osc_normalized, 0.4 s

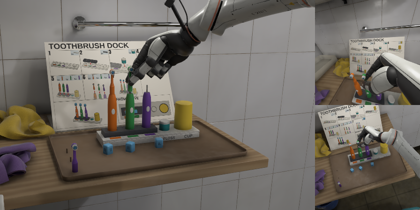R 679 100 989, 22 62 -75, 94 -33 0, 0, tips 21 52 177, 23 78 179, 9 62 97, -14 57 87, -30 57 78. Camera -197 671 1190, 77 -58 -26, -60 -80 3

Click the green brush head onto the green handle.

[0.002, -0.004, -0.039, -0.002, 0.000, 0.135, 1.00, 0.012, 0.061, -0.028, 0.013, -0.058, -0.024, 0.001, 0.008, -0.026, -0.005, 0.010, -0.024, -0.004, 0.010, -0.020]
